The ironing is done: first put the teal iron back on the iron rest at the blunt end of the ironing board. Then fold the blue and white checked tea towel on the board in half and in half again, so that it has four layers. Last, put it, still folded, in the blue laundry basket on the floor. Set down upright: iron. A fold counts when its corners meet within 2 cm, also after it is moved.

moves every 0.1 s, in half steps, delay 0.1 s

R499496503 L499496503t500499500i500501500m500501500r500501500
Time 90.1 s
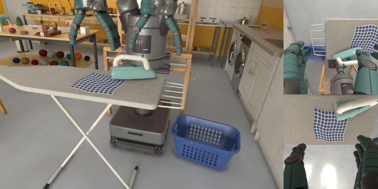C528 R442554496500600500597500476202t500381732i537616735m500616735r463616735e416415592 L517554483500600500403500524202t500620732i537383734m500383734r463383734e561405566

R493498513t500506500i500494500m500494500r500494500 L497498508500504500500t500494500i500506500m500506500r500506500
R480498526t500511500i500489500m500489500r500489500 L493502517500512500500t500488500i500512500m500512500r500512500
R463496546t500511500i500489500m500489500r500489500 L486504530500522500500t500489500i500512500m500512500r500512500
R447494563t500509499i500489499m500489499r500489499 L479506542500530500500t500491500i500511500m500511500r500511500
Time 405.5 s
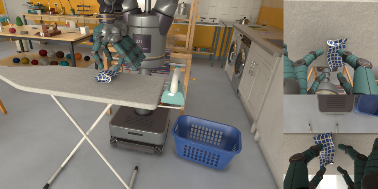C528 R463588548500600500597500477059t500455732i537664707m500542734r463664707e430405594 L455589512499600500403499524059t500545732i537336707m500458735r463336706e513419563

R503488501
hold
L503496501
hold
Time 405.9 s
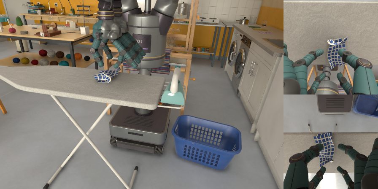C528 R464586548501600500597499477059t500455732i537664707m500542734r463664707e429404595 L455587512500600500403500524059t500546732i537336707m500458735r463336706e514419563

hold
hold
R495506503497500495500 L495512507504500498500t500498500m500502500
R488514504494500489500 L489526513505500497500t500492500m500507500
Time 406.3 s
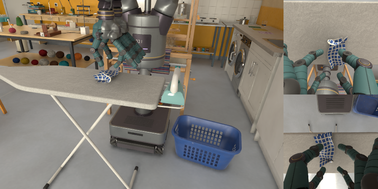C528 R464586548501600500597499476059t500455732i537664707m500542734r463664707e428404595 L455587512500600500403500524059t500546732i537336707m500458735r463336706e514419563

R481522507494500483500 L484538517508500498500t500488500m500512500
R480522508491500482500 L484536517508500498500t500488500m500512500
R480522508491500482500 L487536518508500498500t500488500m500512500
R482520509491500482500 L488534515508500498500t500497499i500500501m500504499r500501501
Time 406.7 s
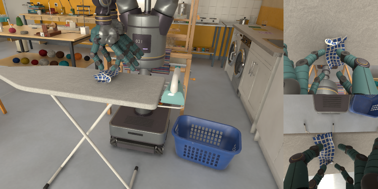C528 R461590548510599496597490477059t500455732i537664707m500542734r463664707e420407596 L452593514502600506403500524039t500535732i537336707m500468735r463336706e510425560

R483520506491500482500 L495532512t500489497i500506506m500516495r500507506
R481522507491500482500 L497526508503500501500t500496500i500501500m500504500r500499500
R483526506492500484500 L500524509t500494499i500501501m500507498r500501501
R486528507493500486500 L501522506501500502500t500487495i500501501m500518493r500507506
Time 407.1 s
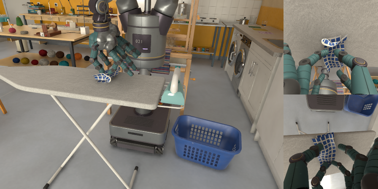C528 R457596549523597490595475478059t500455732i537664707m500542734r463664707e403414600 L450601517503599510403501524017t500526731i537341712m500480733r463338708e506433558

R491528505495500489500 L501522506t500501501i500494495m500499501r500498499e501528484
R496526505 L504520503t500495499i500499499m500506499r500502502
R501524502 L504512503t500506503i500496496m500487505r500494495
R504522503499500498500 Li500496496m500491503
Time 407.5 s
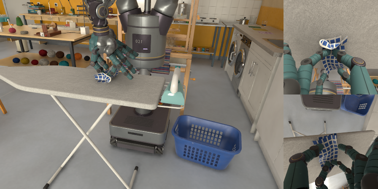C528 R455601550529595487593469479059t500455732i537664707m500542734r463664707e397420601 L450606518503599510403500524007t500521730i537339710m500486731r463339710e506436556

R503512501 Li500494494
hold
R504498503 L501496502i500494494
Li500494494
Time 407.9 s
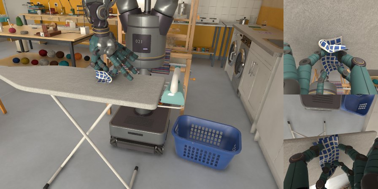C528 R455604550530595487593468480058t500456731i537664707m500542734r463664707e396423599 L450606518503599510403500524018t500525731i537340711m500478734r463336707e506436556

hold
Rt500498501
L501496493
L498496483
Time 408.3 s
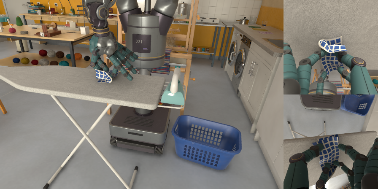C528 R455604550529595487593468480058t500455731i537664707m500542734r463664707e396422599 L450606518503599510403500524019t500525731i537340711m500478734r463336707e506436556

L496498475
L495500473
L494498471
Rt500498501 L495496473
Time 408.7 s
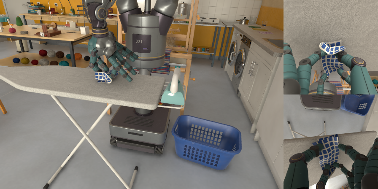C528 R455604550529595487593468480059t500455732i537664707m500542734r463664707e397422599 L449607513503599511403500524019t500525731i537340711m500478734r463336707e506440554

L495496473
L497498472
L497498472m500499501
L495498473
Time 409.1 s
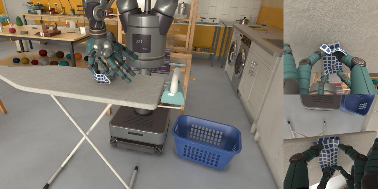C528 R455604550529595487593468480059t500455732i537664707m500542734r463664707e397422598 L448606507503599511403500524019t500525731i537340711m500478734r463336707e506443553

Rt500497500 L495498473
L494498471
L494496471t500501501
L494494471
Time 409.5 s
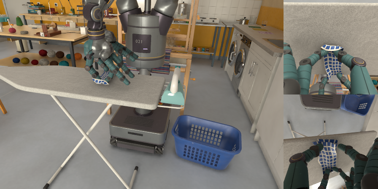C528 R455604549529595487593468480059t500455732i537664707m500542734r463664707e397422598 L446607501503599511403500524018t500525731i537340711m500479734r463336707e505447551

L496486475496500502500m500497501
L498476479492500502500
L498462483488500504500m500496501
L500454491488500504500m500498500
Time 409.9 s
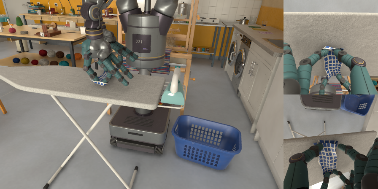C528 R455604549529595487593468480059t500454732i537664707m500542734r463664707e397422599 L445604496502600508403500524021t500526732i537340711m500477735r463336707e505445552

L502450495488500504500m500501500
L500454496489500501500
L501468497494500501500
Rt500498501 L500484500
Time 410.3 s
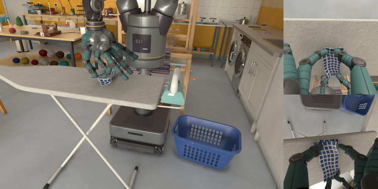C528 R455604550529595487593468480060t500454732i537664707m500542734r463664707e396422599 L444595494500600501403500524020t500526732i537340711m500477735r463336707e506436556

Lm500500499e503512492
hold
Rt500498501
Lm500499500
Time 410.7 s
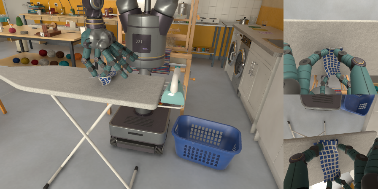C528 R455604550529595487593468480059t500454732i537664707m500542734r463664707e397422599 L445595494500600501403500524020t500526732i537340711m500478734r463336707e507437555

hold
hold
Lm500499501
hold
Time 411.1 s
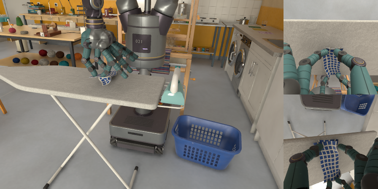C528 R455604550529595487593468480059t500454732i537664707m500542734r463664707e397422598 L444595494500600501403500524020t500526732i537340711m500478734r463336707e507437555

Rt500499500 L503498501
L504508503
L504522507
L505532509
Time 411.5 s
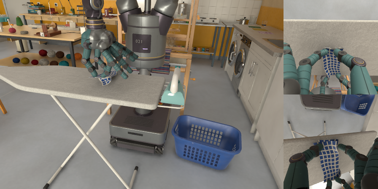C528 R455604550529595487593468480059t500455732i537664707m500542734r463664707e397422598 L445597495500600501403500524021t500526732i537340711m500477735r463336707e506438555

L505534509
Rt500498500 L504530507
L503528505
L503526501
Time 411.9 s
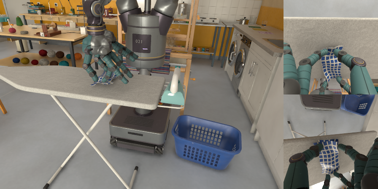C528 R455604550529595487593468480059t500454732i537664707m500542734r463664707e397422598 L445604496500600501403500524021t500526732i537340711m500477735r463336707e504442554

L504524498
L502516499498500501500
hold
Lm500501500
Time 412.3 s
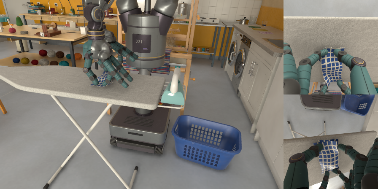C528 R455604550529595487593468480059t500454732i537664707m500542734r463664707e397422598 L445608495500600501403500524021t500526732i537340711m500477735r463336707e504445553

L504496503
hold
Rt500499501
L500496496
L498496488
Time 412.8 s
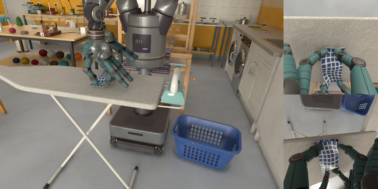C528 R455604550529595487593468480059t500454732i537664707m500542734r463664707e397422598 L445608495500600500403500524020t500526732i537340711m500477735r463336707e504444553

L497496481
L498496479
L498496479
L499496480
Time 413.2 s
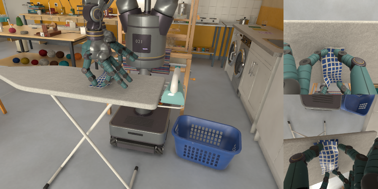C528 R455604550529595487593468480059t500455732i537664707m500542734r463664707e397422598 L444608492500600500403500524020t500526732i537340711m500478735r463336707e503447552

L497494481m500499500
L497490481e503522489
L497478481
L499464485m500498500
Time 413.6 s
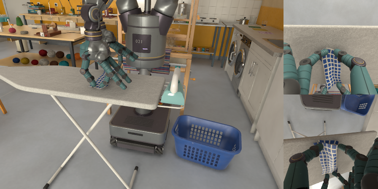C528 R455604550529595487593468480059t500455732i537664707m500542734r463664707e397422598 L443607488500600501403500523019t500526732i537340711m500479734r463336707e503450551

L498448488m500497500
R503500505500502500500t500498500 L499442489
L500446491
L502454490m500497501
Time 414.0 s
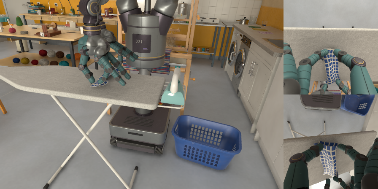C528 R455604549529595486593468480058t500456732i537664707m500542734r463664707e398422598 L442598486500600501403500523019t500526732i537340711m500478734r463336707e505445552

L501468493m500497501
L500484500m500500501
Lm500501500
hold
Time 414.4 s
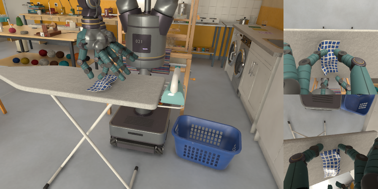C528 R455605550529595487593468479059t500455732i537664707m500542734r463664707e397422598 L442593484500600500403500523021t500526732i537340711m500476735r463336707e506443553

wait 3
R503480501t500501500m500499500 L508500503t500502499m500498500
R503464496501500502500t500505500m500496500 L511504503t500507499m500493500
R502454486503500505500 L515506503t500512500m500488500
R502458474505500511500t500505500m500496500 L513504503
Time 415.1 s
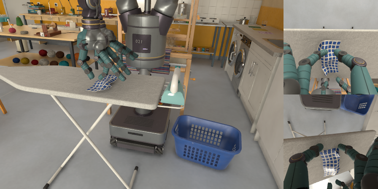C528 R455600549528595487593469479055t500457732i537664707m500540734r463664707e397418601 L443594484500600500403500524028t500530732i537340711m500473734r463336707e506443552

R502472461508500516500t500502500
R504486451509500518500t500509498i500497503m500486497r500495504 Lt500503500
R502496447510500520500t500501500i500500499m500498500r500499500 Lm500499500
R500498448510500520500t500510498i500497502m500488497r500495504
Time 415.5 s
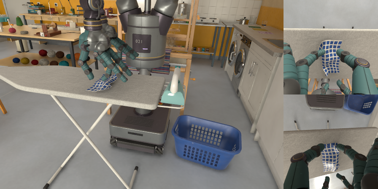C528 R455596541519598492595480477040t500463731i537663708m500531733r463661709e406417596 L444595484500600500403500524045t500538732i537340711m500465735r463336707e507443552

R500498448509500522500t500498501i500502498m500505502r500504497
R503496449508502520500
R505496457506500520500
R502498470503500514500
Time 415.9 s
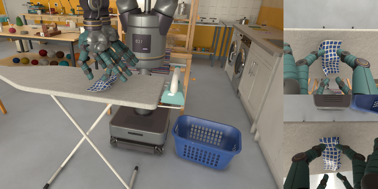C528 R454596532508600499597492476040t500464731i537664707m500533734r463664707e414418589 L444595484500600500403500524045t500538732i537340711m500464735r463336707e507443552

R501498484500500509500
Rm500501500
hold
hold
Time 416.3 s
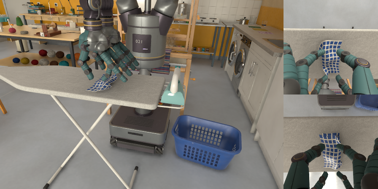C528 R454596528501600501597499476045t500462732i537664706m500535735r463665706e420420585 L444595484500600500403500524045t500538732i537340711m500464735r463336707e507443552

R506514499 L504516503
R509532495 L507536501
R508542494 L508550503
R505536493 L507544501
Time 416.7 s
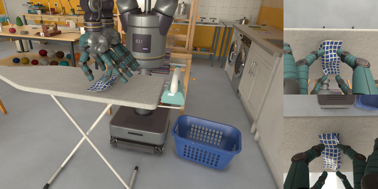C528 R454599528501600501597499476045t500462732i537664706m500536735r463665706e421422583 L445598485500600500403500524045t500538732i537340711m500464735r463336707e506445551

R504530498 L504534503
R505526504 L505526504
L504514503
R503504501 L504504503
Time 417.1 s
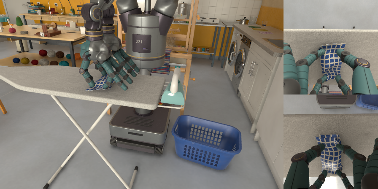C528 R455607526501600501597499476045t500462732i537664706m500535734r463665706e423427579 L445607484500600500403500524045t500538732i537340711m500465734r463336707e505451550

hold
hold
hold
hold
